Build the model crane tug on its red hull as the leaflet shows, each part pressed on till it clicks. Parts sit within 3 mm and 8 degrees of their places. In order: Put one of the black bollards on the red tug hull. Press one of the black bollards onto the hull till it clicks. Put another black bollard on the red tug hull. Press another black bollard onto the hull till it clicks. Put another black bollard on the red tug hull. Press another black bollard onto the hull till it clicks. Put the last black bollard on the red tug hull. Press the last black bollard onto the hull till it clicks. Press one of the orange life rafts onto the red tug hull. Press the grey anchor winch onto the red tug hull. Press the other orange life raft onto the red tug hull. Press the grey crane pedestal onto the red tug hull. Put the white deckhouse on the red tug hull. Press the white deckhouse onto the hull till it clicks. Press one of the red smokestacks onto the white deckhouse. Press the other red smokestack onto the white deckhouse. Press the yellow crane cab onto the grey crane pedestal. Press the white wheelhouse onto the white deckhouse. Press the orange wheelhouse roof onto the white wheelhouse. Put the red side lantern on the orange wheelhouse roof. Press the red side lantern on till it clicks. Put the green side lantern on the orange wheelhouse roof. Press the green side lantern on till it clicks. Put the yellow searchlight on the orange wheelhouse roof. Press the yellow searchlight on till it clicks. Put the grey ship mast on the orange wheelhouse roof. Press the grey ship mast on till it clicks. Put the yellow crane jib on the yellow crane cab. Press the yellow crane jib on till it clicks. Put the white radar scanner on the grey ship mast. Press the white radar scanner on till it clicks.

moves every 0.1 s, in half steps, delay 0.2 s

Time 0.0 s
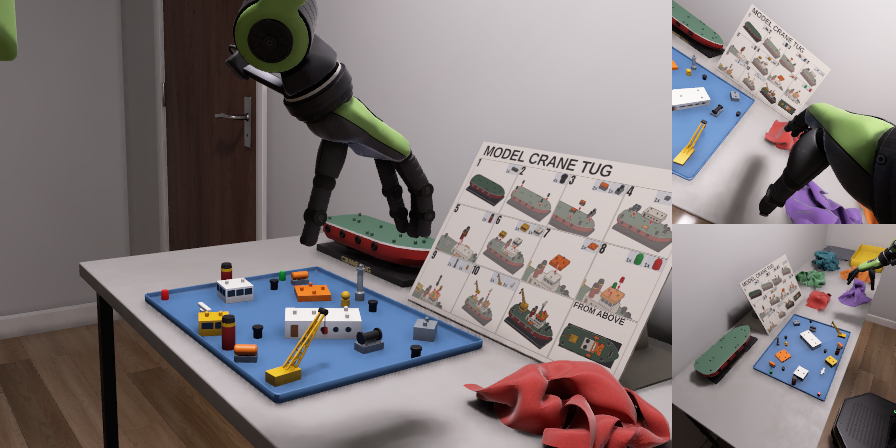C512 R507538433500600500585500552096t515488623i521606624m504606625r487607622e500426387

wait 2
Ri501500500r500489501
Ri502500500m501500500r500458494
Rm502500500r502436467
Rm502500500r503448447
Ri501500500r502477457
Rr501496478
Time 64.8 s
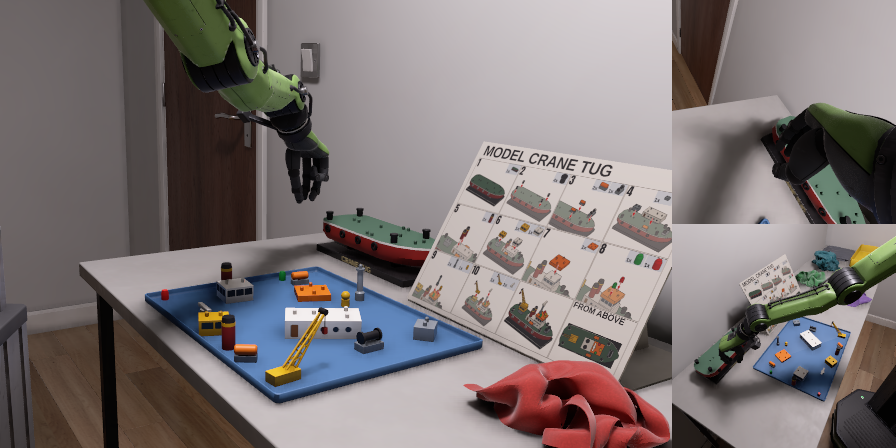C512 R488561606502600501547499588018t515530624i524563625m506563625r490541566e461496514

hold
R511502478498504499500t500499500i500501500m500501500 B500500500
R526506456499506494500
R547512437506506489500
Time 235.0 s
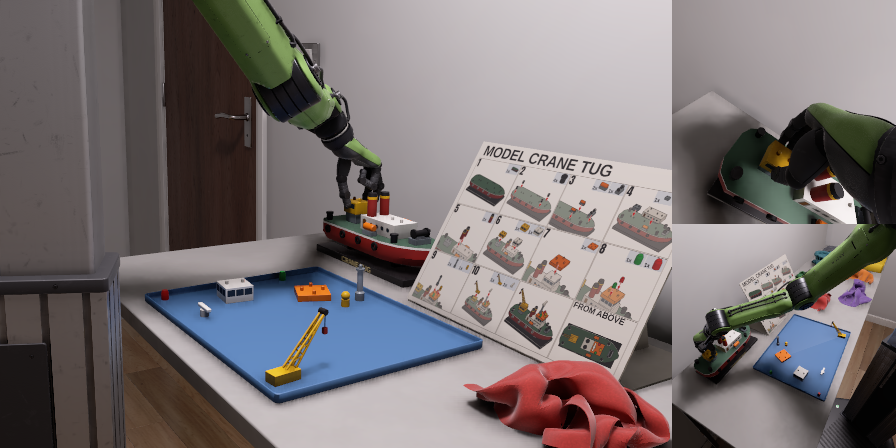C512 R515567625500600499585500553030t515524624i523569625m506569625r490543555e482506539

Rt500497500i499503500m500503500
Rt500497500i500504500m500504500
Rt500489500i500512500m500512500r500498504
Rt500489500i501512500m500512500r500497506
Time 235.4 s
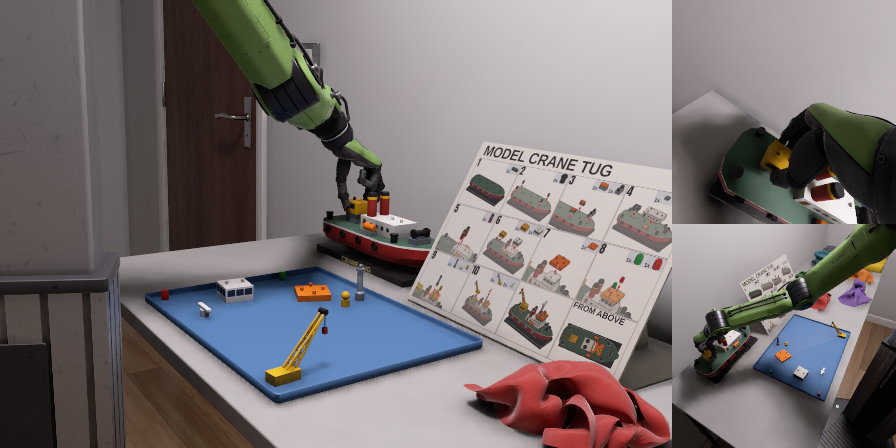C512 R514567625500600499585500553036t515521624i523572626m506572626r490543555e482506539

Ri501508500m500508500r500497507
Rt500497500r500499506
Rr500500505
hold
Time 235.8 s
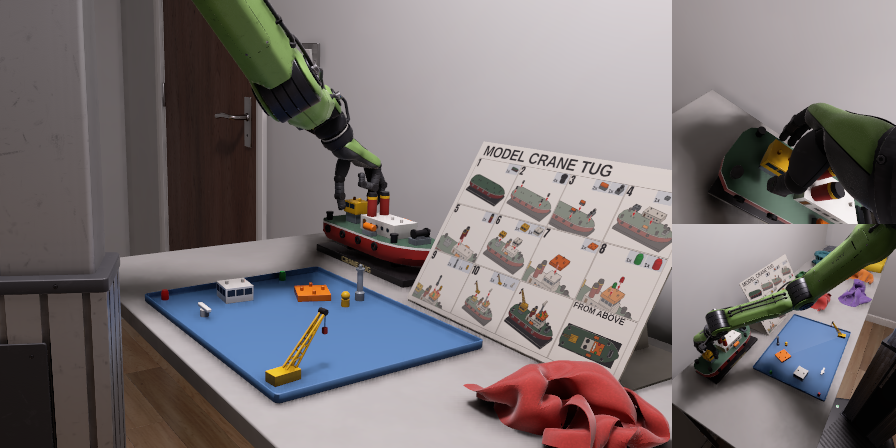C512 R514567625500600499585500553058t514510624i524583626m506583626r490540562e482507539

R500494500m501500500
R500474500500500497500
R500450497499502496500
R500426489499508493500
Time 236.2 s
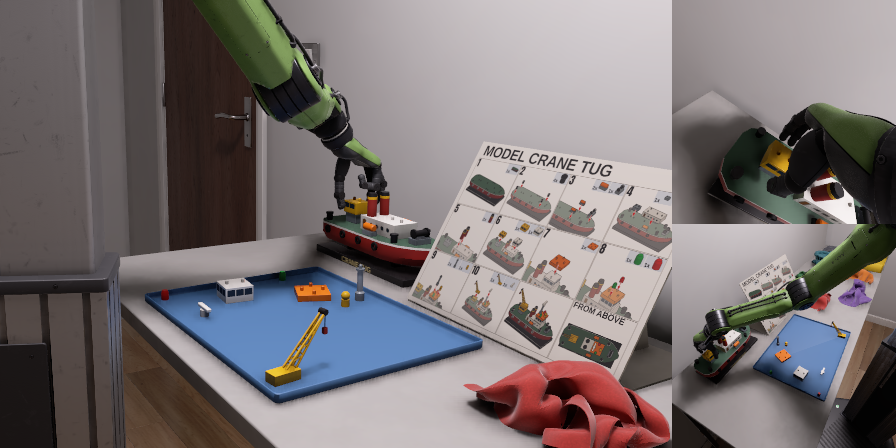C512 R514567625501600499585500553058t514510624i524583626m506583626r490540566e482506539

R503416475499514493500
R507436444502524493500
R509466417504530493500
R507492397506532492500
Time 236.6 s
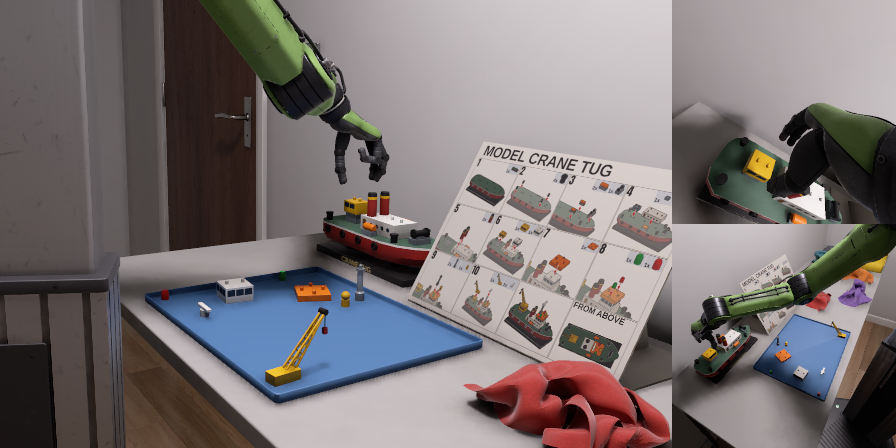C512 R515551622506600499588496547058t514510624i524583626m507583626r490540566e487505536

R501502391507530493500
R494512390507526493500
R490516391506522494500
R486520392504520496500
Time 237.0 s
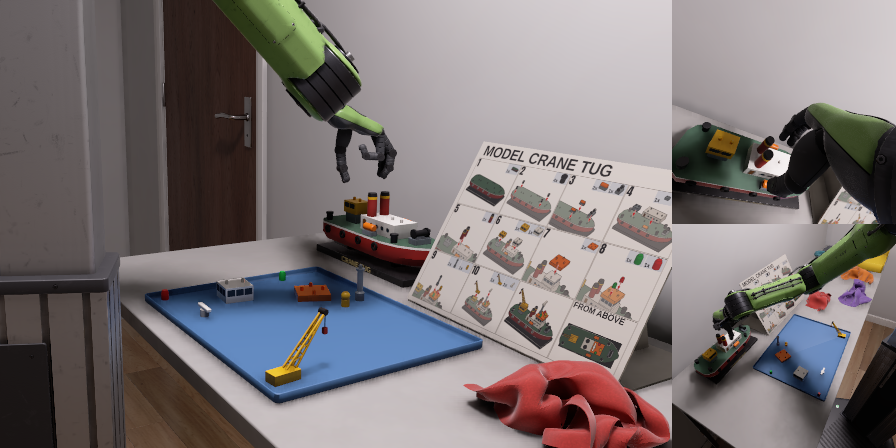C512 R516549601511599502596488526058t514510624i524583626m507583626r490540566e496504521

R481522393503520497500
R480524395501518499500
R478526393500518500500
R480528395499518501500
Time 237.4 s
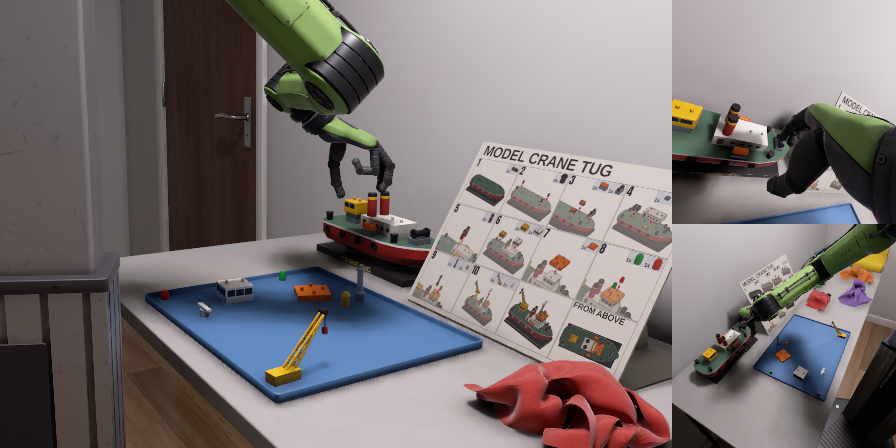C512 R513553578515599504598485512058t514510624i524583626m507583626r490540566e503500504

R483530395499520501500
R485534398500522503500
R487540408498524504500
R487546435500524506500
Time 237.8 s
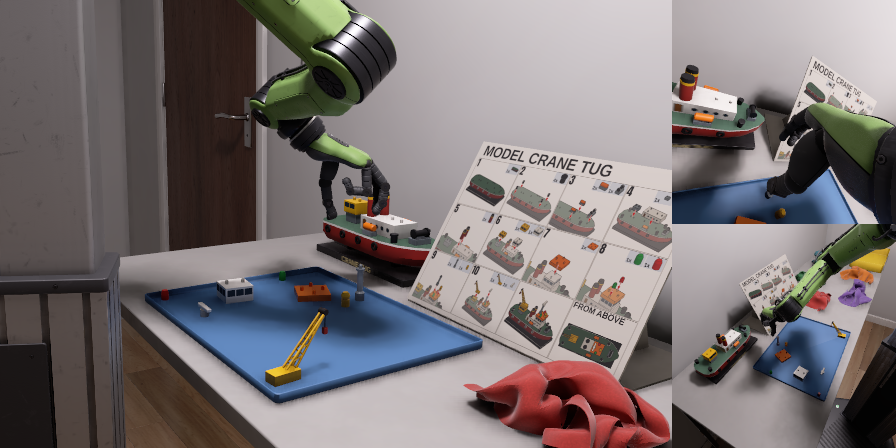C512 R510560554515599503599486497058t514510624i524583626m507583626r490540566e505495488

R491548464501520507500
R495532486
R497512497
hold
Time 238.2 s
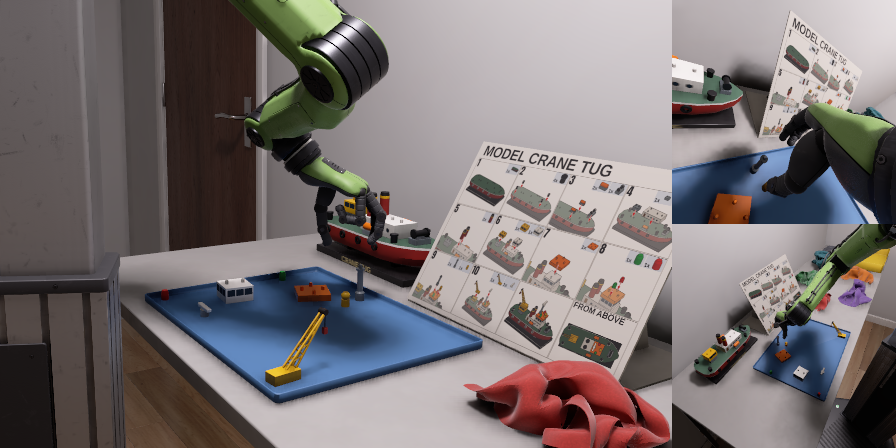C512 R508568544511599502598490484058t514510624i524583626m507583626r490540566e502497482

hold
B499500501
B493500505
B480500512
R500500497500500500500 B465499521
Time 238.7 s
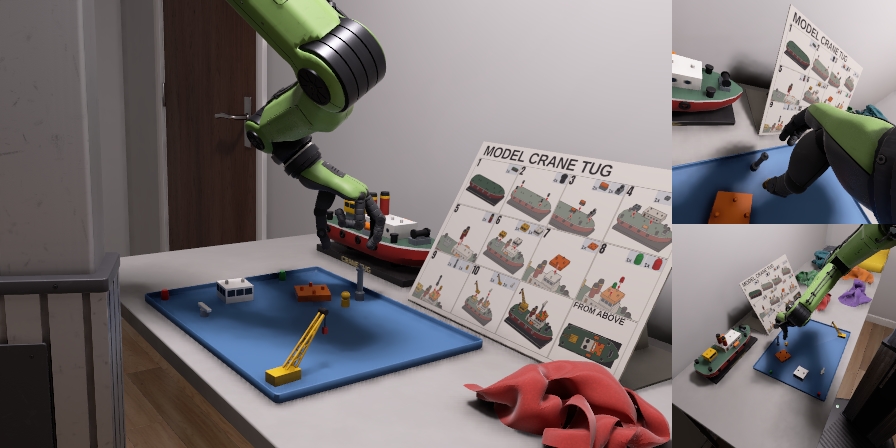C512 R508568544510599501598490484058t514510624i524583626m507583626r490540566e501498482

B453499529
R499498493 B444498534
B439498537
B438498539
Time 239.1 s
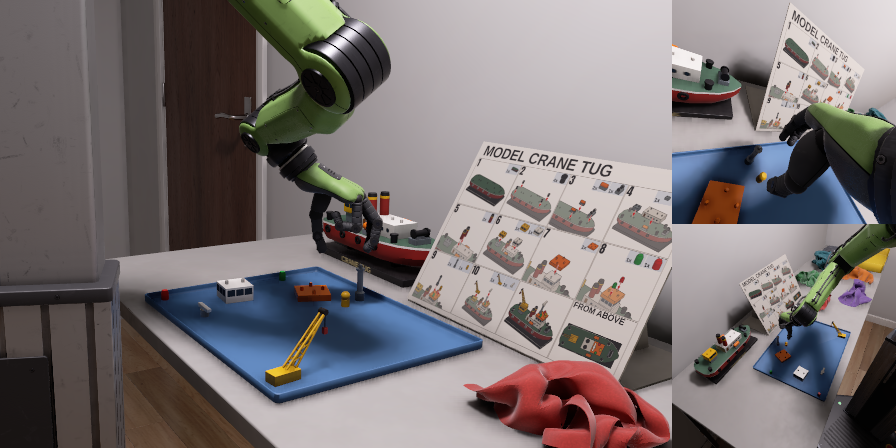C512 R506568538510599501599490489058t514510624i524583626m507583626r490540566e503498475

B440498537
B447498533
B457499527
R499500503 B471499518
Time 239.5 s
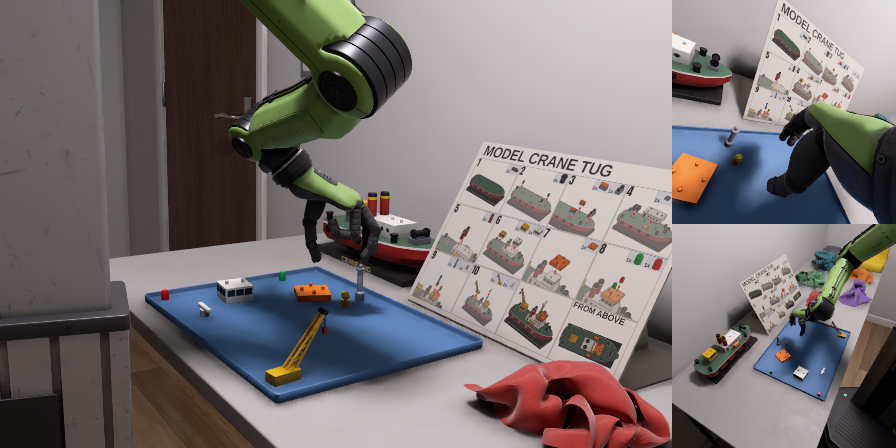C512 R504568524510599503600490500058t514510624i524583626m507583626r490540566e508498462

R500502504 B485500509
R499502505 B496500508
B501500518
B501500536
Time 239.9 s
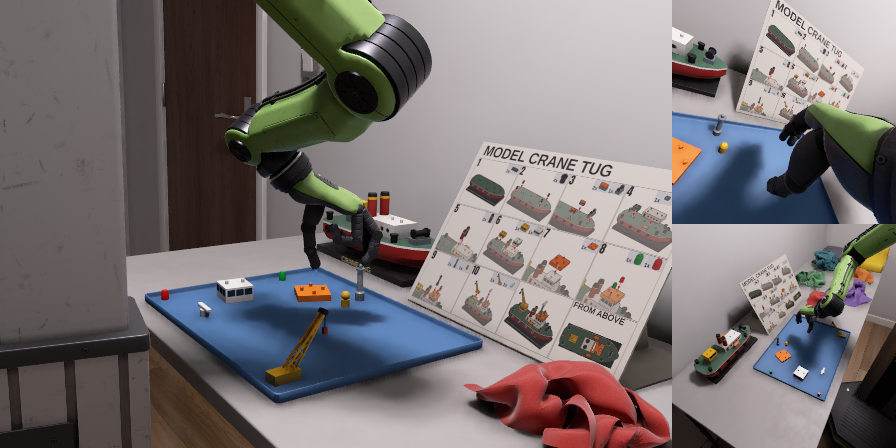C512 R504568516510599504599490506058t514510624i524583626m507583626r490540566e511498455

R497498502 B500500552
B500500564
B500500571
B500500573
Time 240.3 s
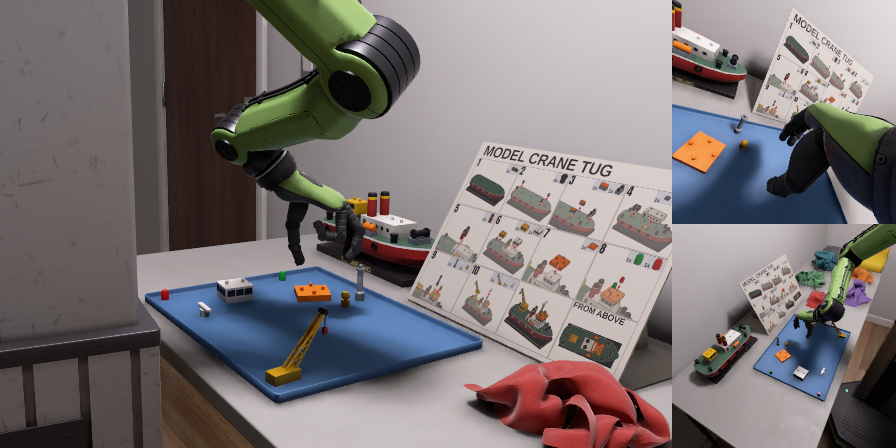C512 R493568526509599505598490517058t514510624i524583626m507583626r490540566e507498468

B500500570
B500500564
B500500553
B500500539
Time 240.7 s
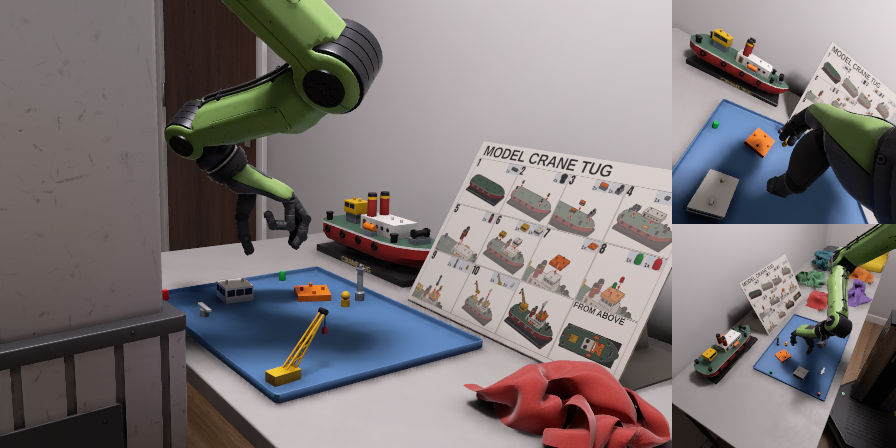C512 R472568541508599506592490537058t514510624i524583626m507583626r490540566e497498486

B500500522
R502500498
R504500498
hold
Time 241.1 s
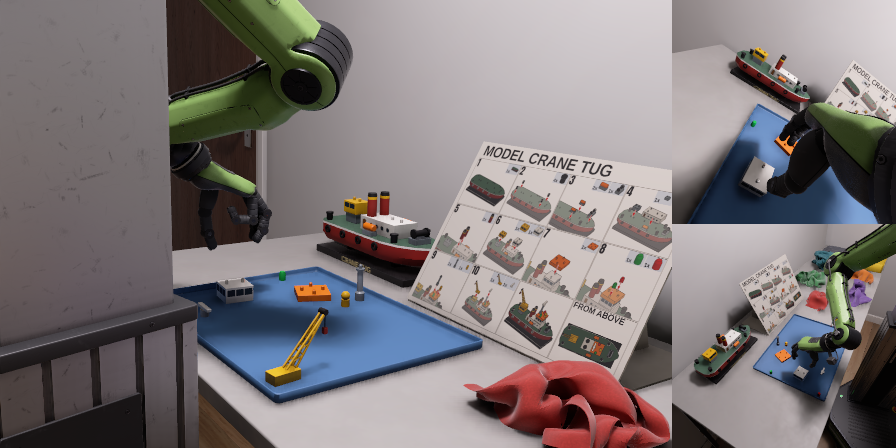C512 R460568546508599507588490546058t514510624i524583626m507583626r490540566e492498492

R500500500
hold
hold
R500522502496500502500
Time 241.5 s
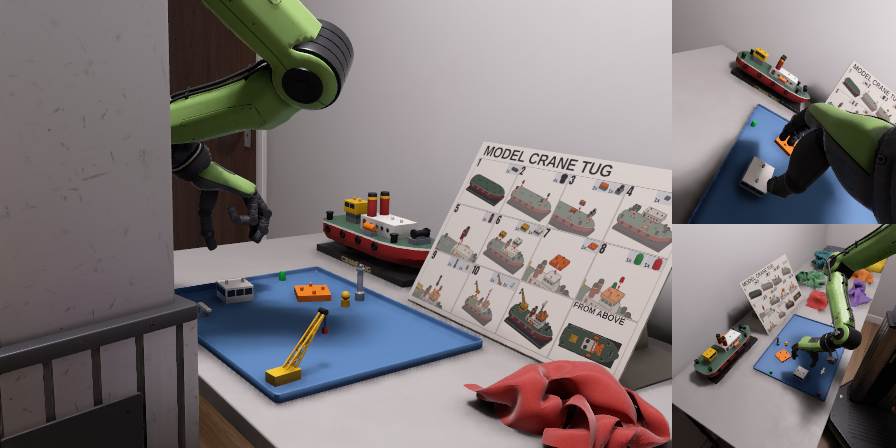C512 R461568545508599507588490546058t514510624i524583626m507583626r490540566e493498492

R502548502495500505500
R502564504493502509500
R500570504493502509500
R500560504493502507500
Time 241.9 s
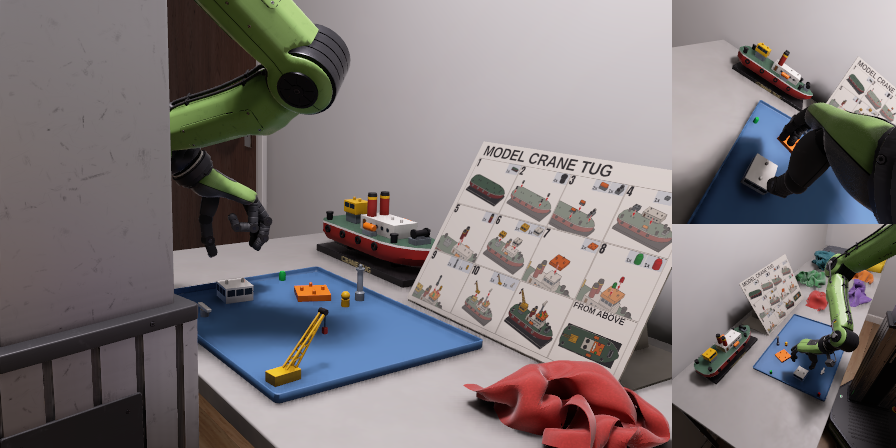C512 R461573546506600505589492546058t514510624i524583626m507583626r490540566e491500491

R500544502495500505500
R500530500497500504500
R500522500
hold
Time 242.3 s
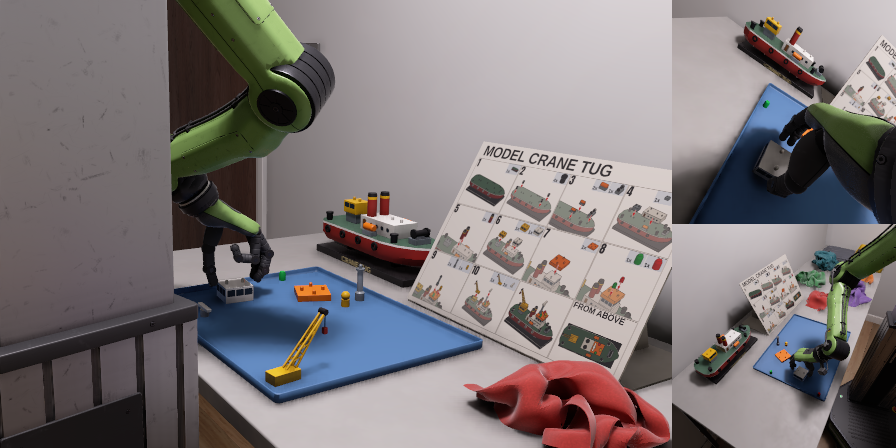C512 R461586546501600500589499545058t514510624i524583626m507583626r490540566e486506488

hold
R500500500
hold
Rt501504500i500496500m500495500
Rt501505500
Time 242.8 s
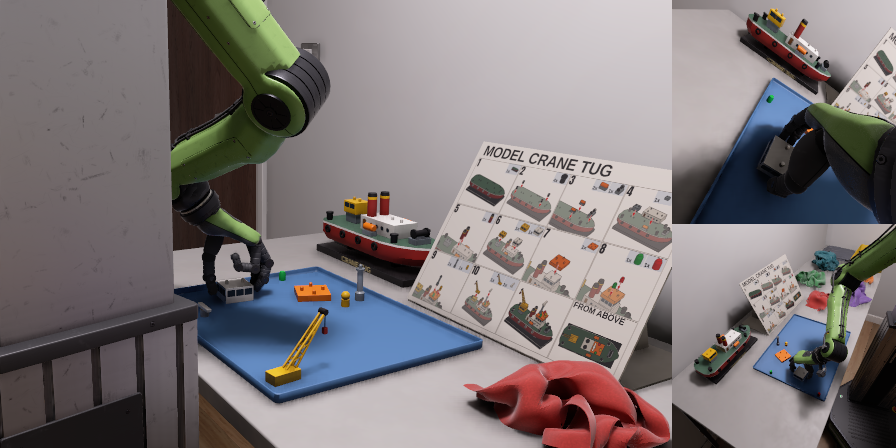C512 R461588546500600499589500545058t514510624i524583626m507583626r490540566e485507488

Ri500496500m500494500
Rt500504500i500495500m500494500
Rt500504500i500495500m500494500
Rt500504500i500494500m500494500
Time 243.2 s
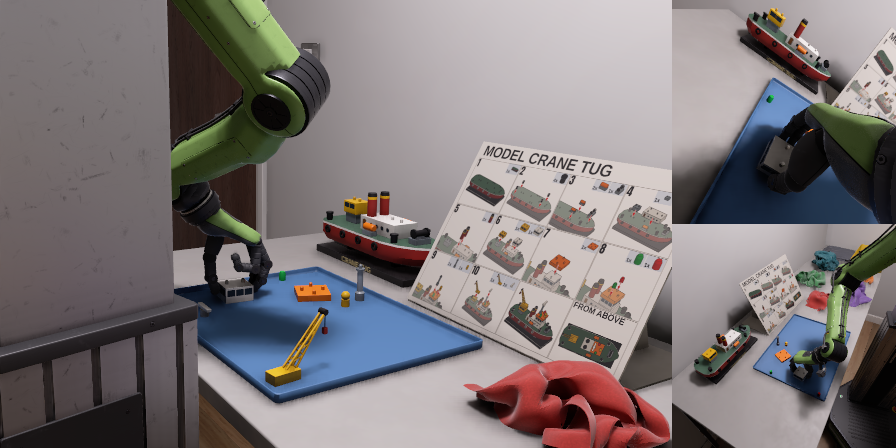C512 R461588546500600499589500545048t515515624i524579626m507577626r490540566e485507488

Rt500499500i500494500m500500499
Rt500507499i500496499m499496498
Rt501522496i499491498m499490497r500500498
Rt503535491i498486496m499484495r500500497
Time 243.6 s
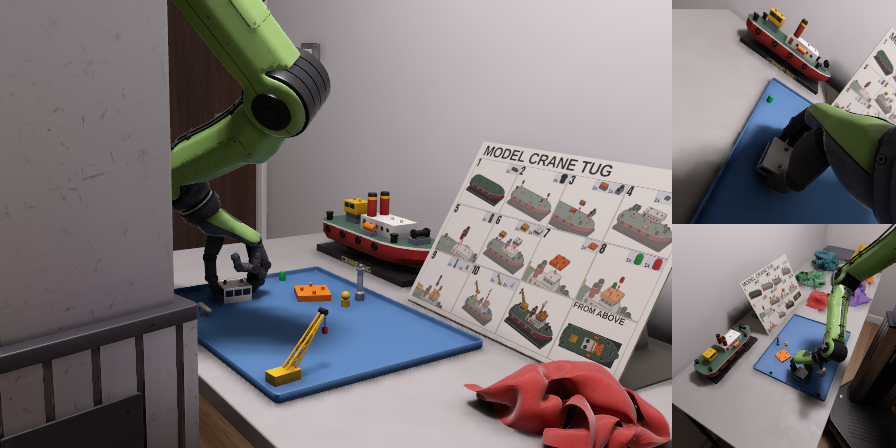C512 R461588546500600499589500545046t515514625i524574626m507575626r490540566e485507488

R500496500t503537489i498483496m500483494
R500476500502498498500t503537489i498482496m500481494r500500497
R498452504503492496500r500500497
R492432521505484491500
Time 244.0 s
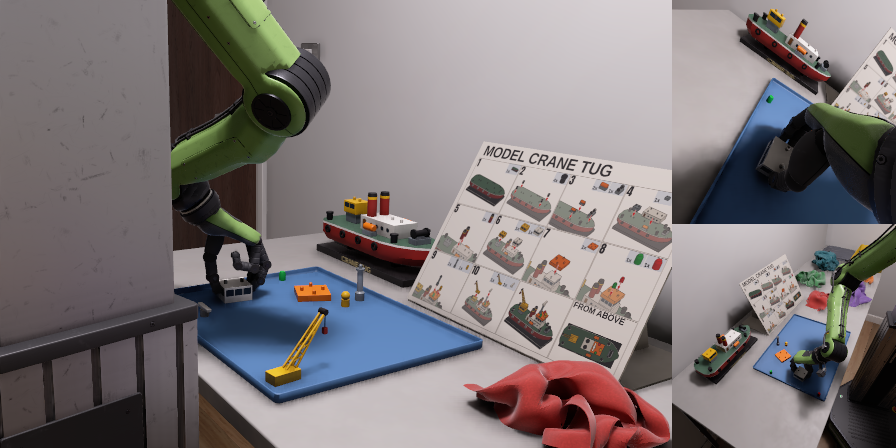C512 R461588546500600500589500545042t515517624i524574625m506574625r490540563e485507488

R483422542505478489500r500500497
R471432562505478491500
R461444577505480493500
R460454583505482495500r500501498
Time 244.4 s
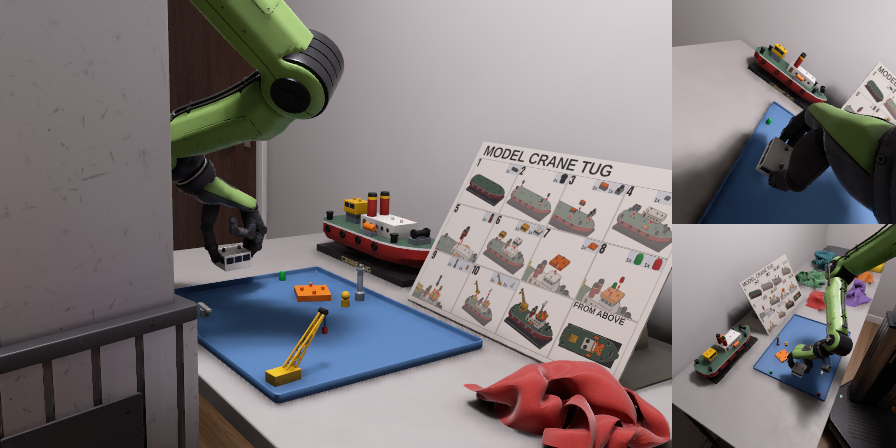C512 R459573552506600504583493555042t515517624i524574626m507574625r490540559e490501492

R460456587506484497500
R462458589504486498500
R464458589503488496500i498482495r500501499
R466458589502488496500
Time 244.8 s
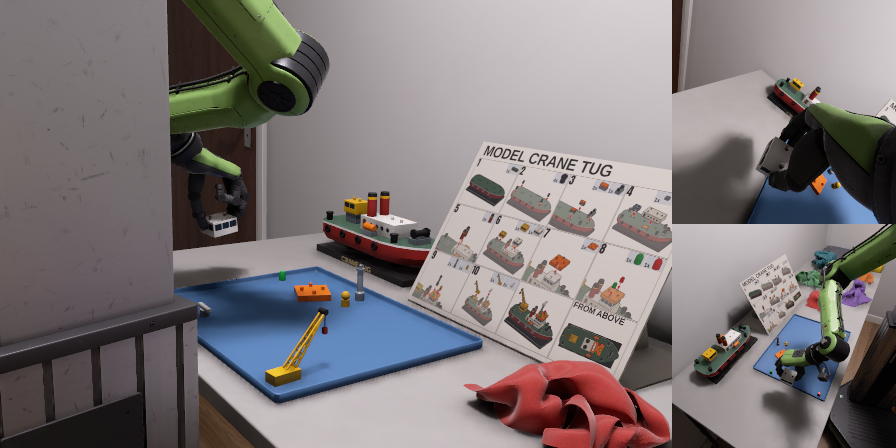C512 R450564570508599508575489565042t515517624i524574626m507574625r490541557e485501502

R469458590502490498500
R467458591500490498500t504537489r500501499
R467458591498488498500
R464458589496486498500
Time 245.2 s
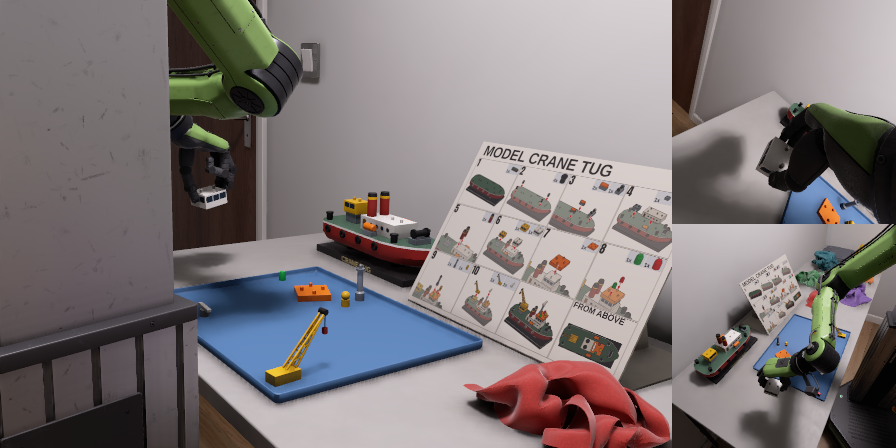C512 R443556589510599509570486570042t515517624i524573625m507573625r490542556e475503513

R462458589496486500500
R458460588494482501500
R454462584492478501500
R447468581490474501500
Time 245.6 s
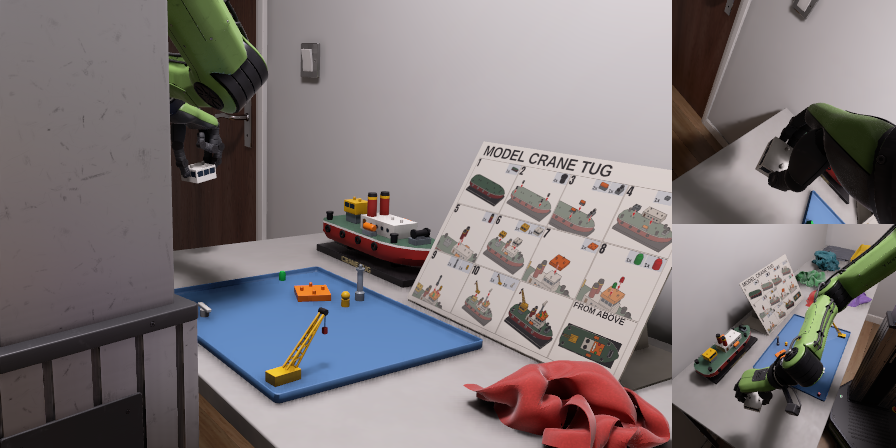C512 R436547608510599506562489577042t515517624i524573625m507573625r490543556e462502524

R446478573490472503500
R452496556494472503500
R464510539500478504500
R480512519502488502500
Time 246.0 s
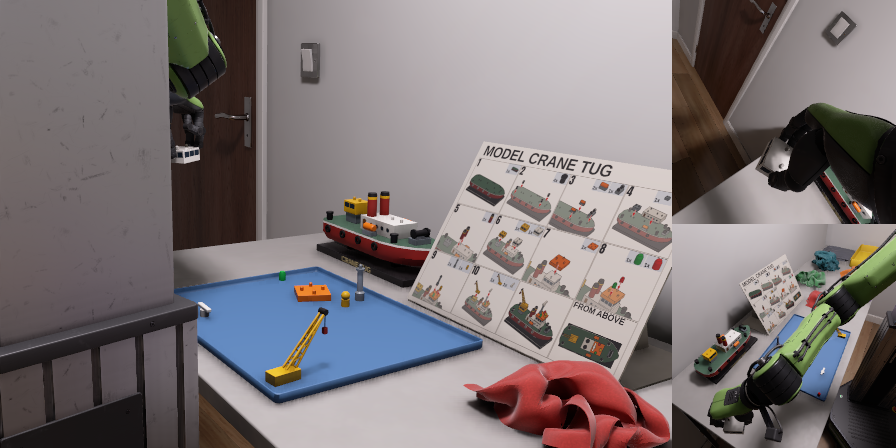C512 R425542624508600500547496588042t515517624i524573625m507573625r490543556e446498534

hold
hold
R500500498502500500500
R500500500
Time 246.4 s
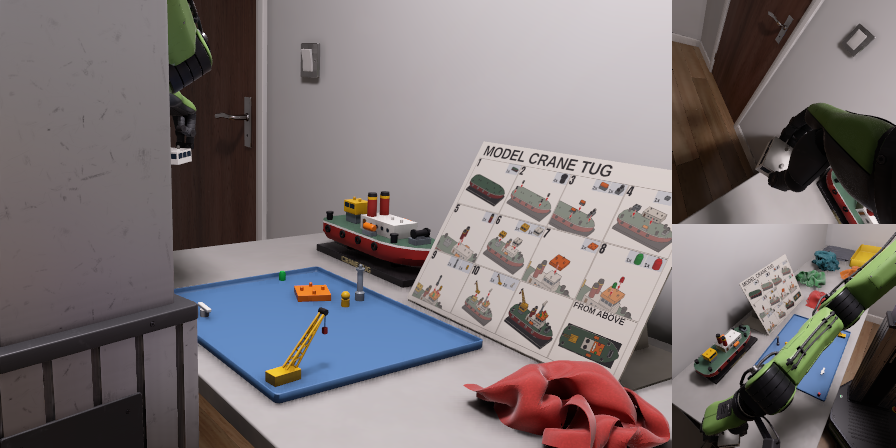C512 R421543627506600501540497592042t515517624i524573625m507573625r490543556e440496537

hold
hold
B501500493
B502500482
B504500467
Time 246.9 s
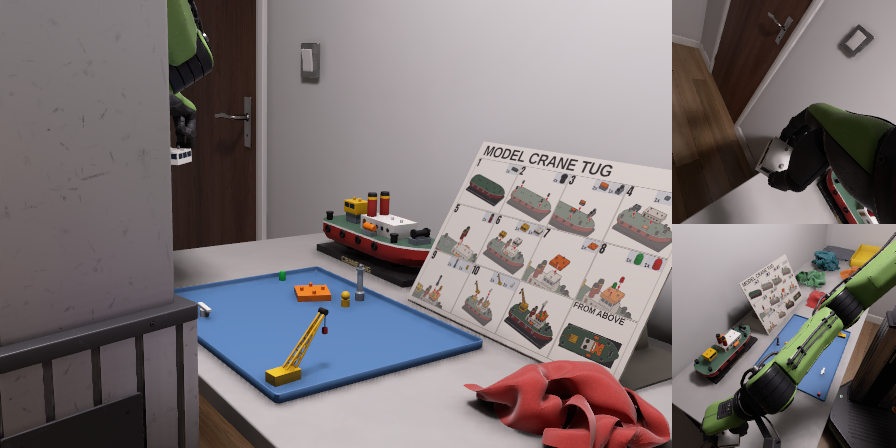C512 R421544628506600502539496592042t515517624i524573625m507573625r490543556e441496536

R502500500 B506500454
R504500499 B508500442
B509499434
R502500500 B510499427
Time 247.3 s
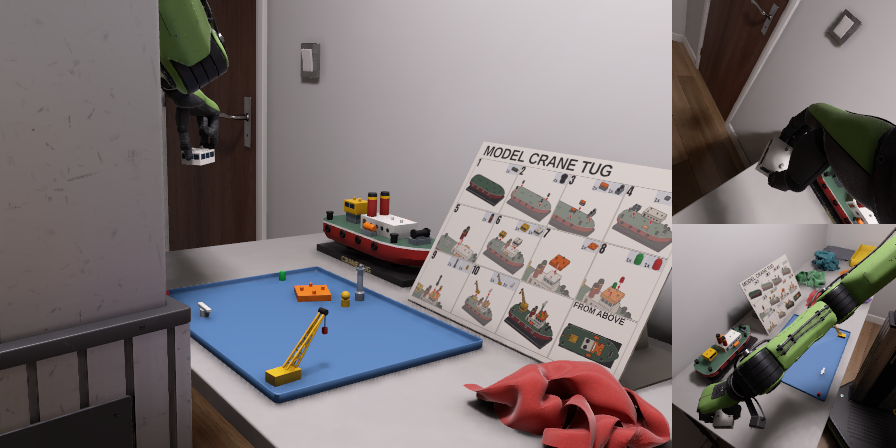C512 R437543627507600501547496588042t515517624i524573625m507573625r490543556e449496535

B511499423
B511499422
B510499422
B510499425
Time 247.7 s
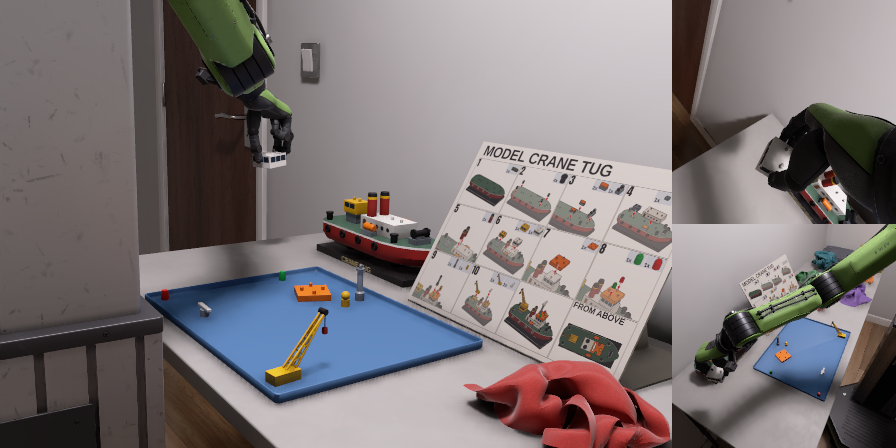C512 R475544622507600500564496577042t515517624i524573625m507573625r490543556e467496529

B509499431
B508499439
B507500450
R497498500 B506500461
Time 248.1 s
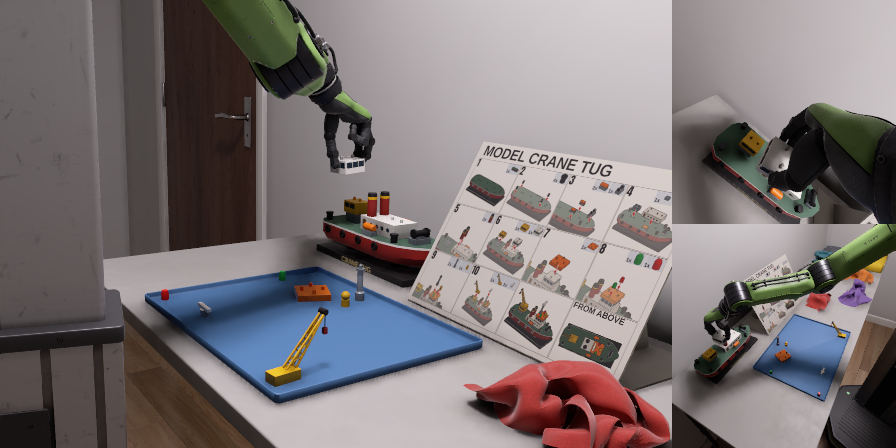C512 R513544607507600498579496561042t515517624i524573625m507573625r490543556e485496518

B503500474
B501500487
R497498500
hold
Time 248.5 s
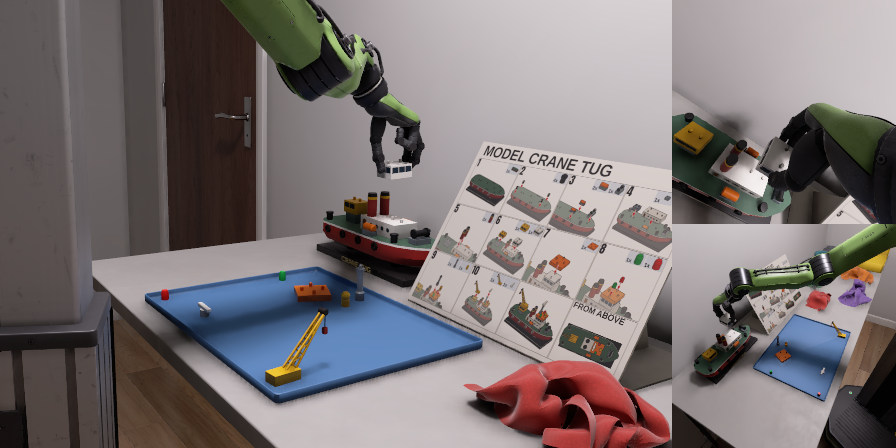C512 R532544596506600497586496551042t515517624i524573625m507573625r490543556e494496511

hold
hold
hold
hold
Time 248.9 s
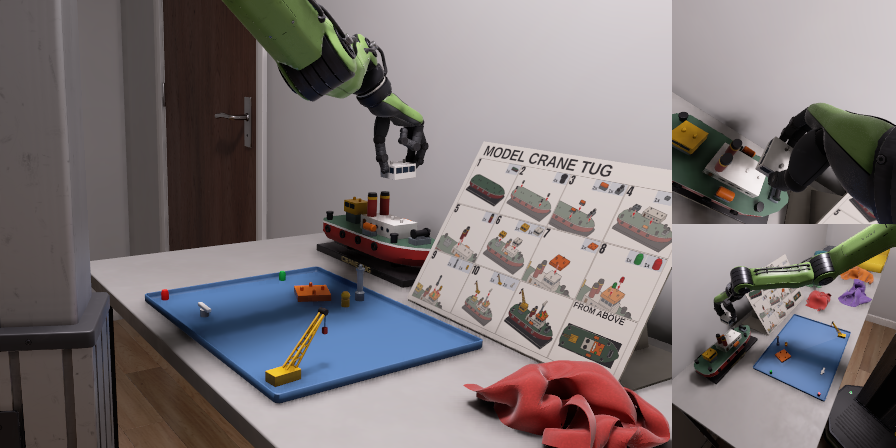C512 R532544596506600498586496550042t515517624i524573625m507573625r490543556e494496511

R500528500501498501500
R501558501501496504500
R501576501501494504500
R503572503503494506500
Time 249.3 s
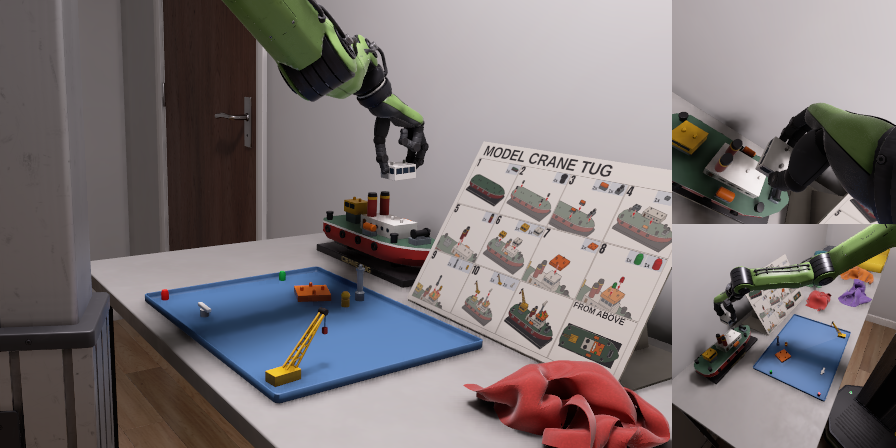C512 R532545596506600498586496551042t515517624i524573625m507573625r490543556e493497511

R501558501
R500540500503498503500
R499524499501498501500
R499516499
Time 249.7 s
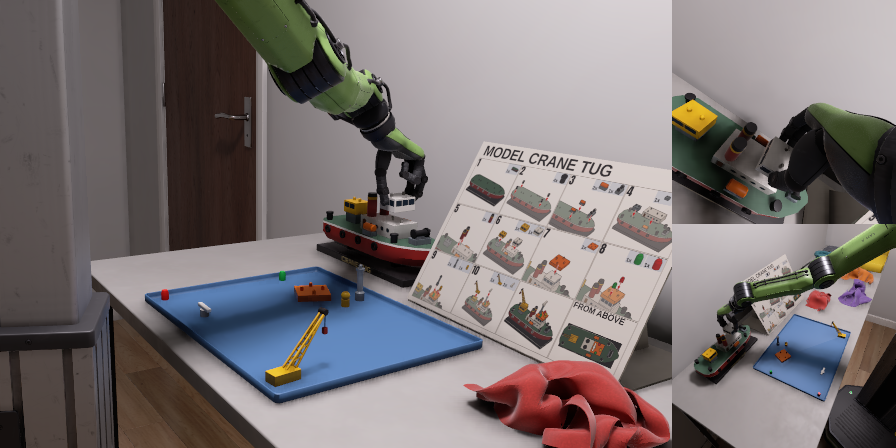C512 R533561596502600499584499554042t515517624i524573625m507573625r490543556e490497513

hold
hold
hold
R499504501500500500500
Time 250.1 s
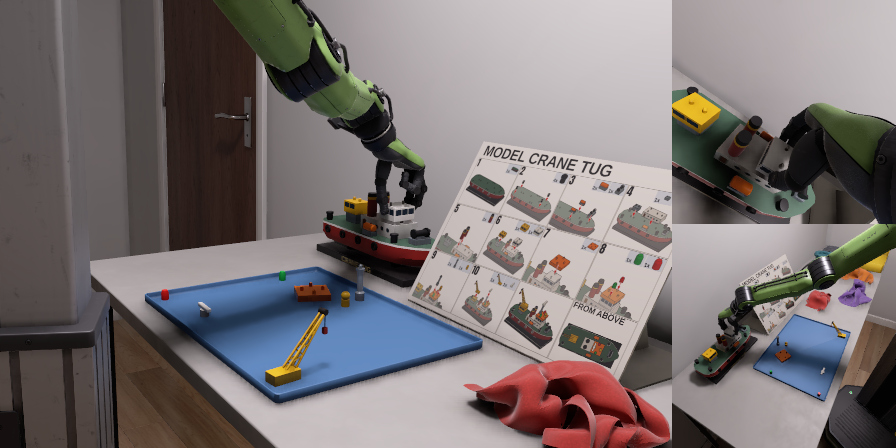C512 R533564596501600500584499555042t515517624i524574625m507573625r490543556e489497514

hold
R497504503
R496502501t502537488i499483496
R496500498
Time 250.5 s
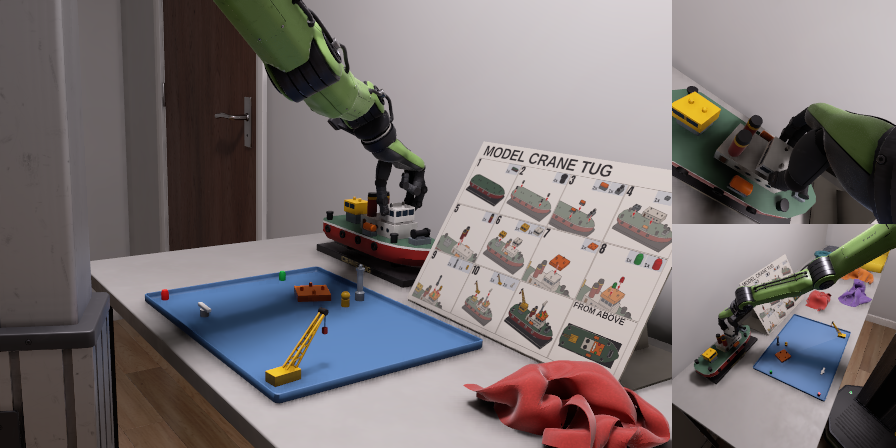C512 R533564596501600500584499555042t515517624i524573625m507573625r490543556e489497514

R496498496
R497498497
R500498497
R501498499
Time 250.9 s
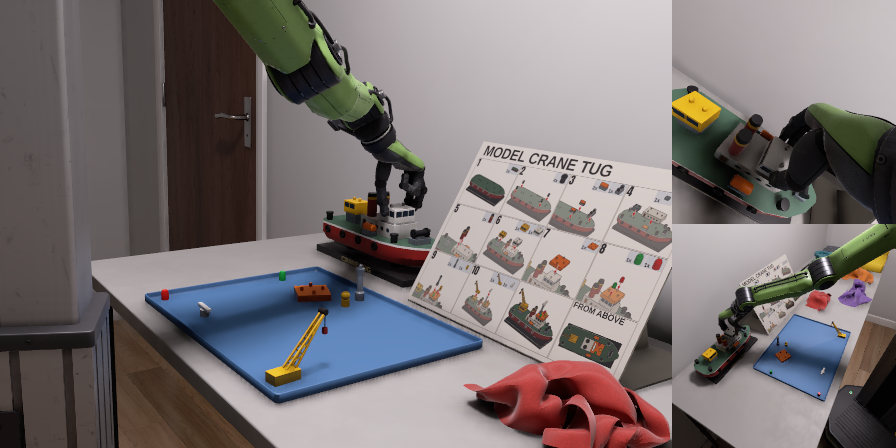C512 R533564596501600500584499555042t515518624i525574626m507574626r490543556e489498513

hold
R500500503
R501500504
R498498504
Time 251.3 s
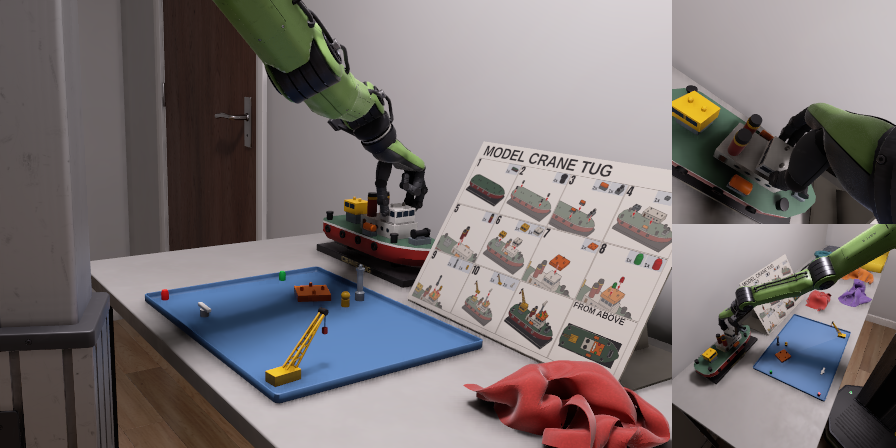C512 R533564596501600500584499555042t515517624i525574626m507574626r490543556e489498513

R497498503t504536489m498480493
hold
R499498499
hold
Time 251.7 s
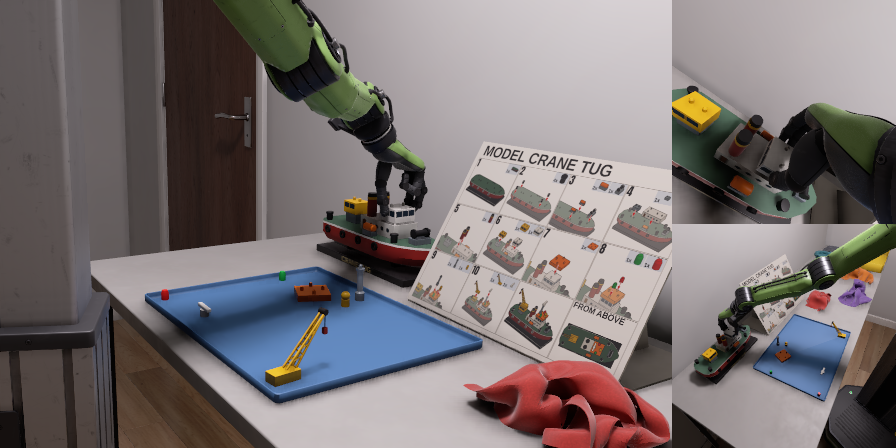C512 R533564596501600500584499555042t515517624i525574626m506574626r490543556e489497514

hold
hold
R499506499t504541486i497479495m500478492
R500514497t504542485i497479494m500478491
R499518496500500503500
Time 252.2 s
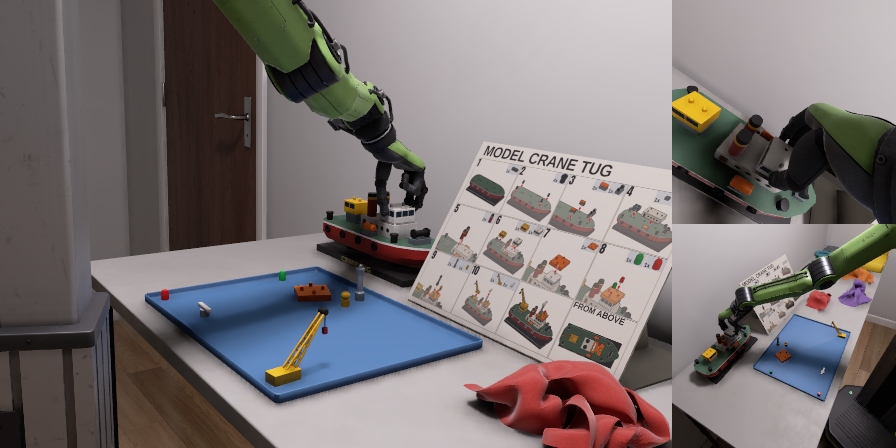C512 R533564596501600500584499555042t515517624i524574626m506574626r490543556e489497514

R499524493i498479494
R500530492
R500536489
hold
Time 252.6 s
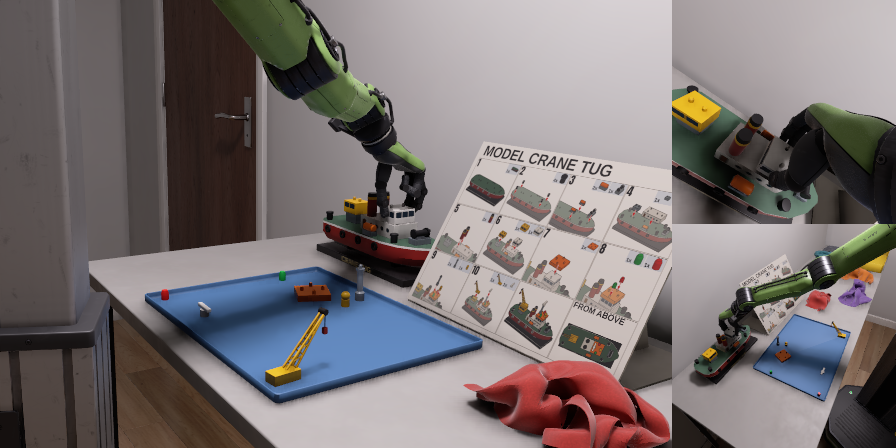C512 R533565596501600501584499555041t515517624i524573625m507573625r490543556e489496515

R499530490
R497516494
R499500499496500498500
R497498500
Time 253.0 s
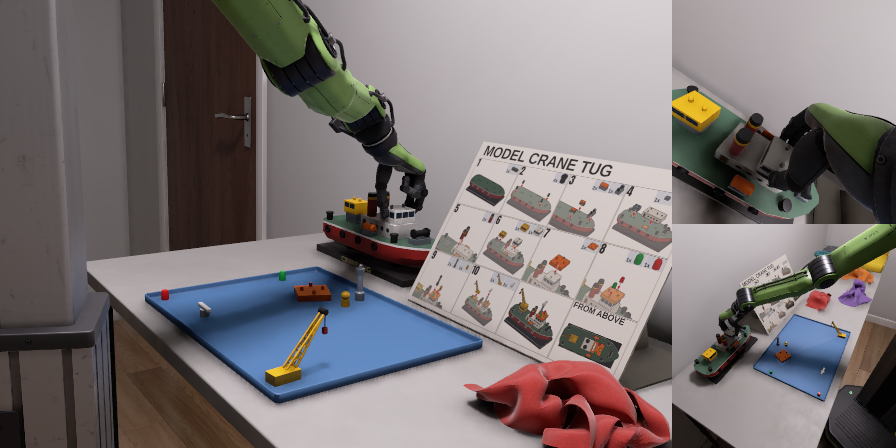C512 R533565596500600501584499555041t515517624i524573625m507573625r490543556e488496516

hold
hold
hold
Rt501523495i499489498m499489497
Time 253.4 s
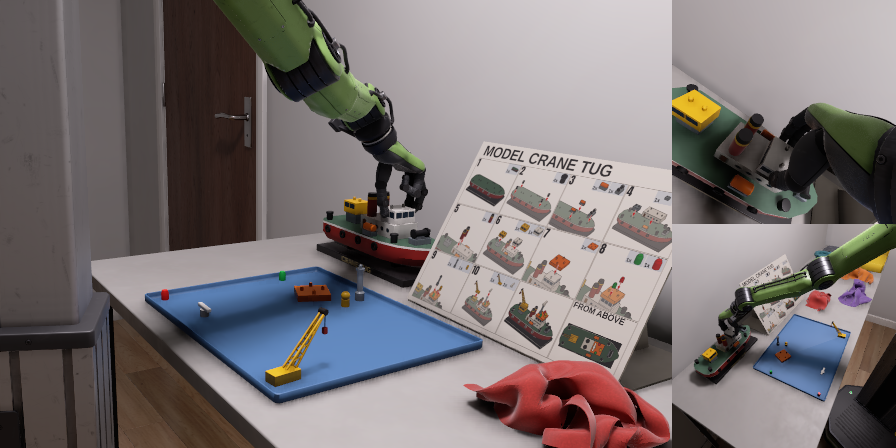C512 R533565596501600499584500555041t515517624i524574625m507573625r490543556e489497515

Rt500501500i500499500m500499500
Rt500498500i500501500m500501500
Rt500497500i500502500m500502500
Rt500497500i500503500m500503500
Rt500493500i500507500m500507500r500499502
Rt500490500i500513500m500513500r500499505
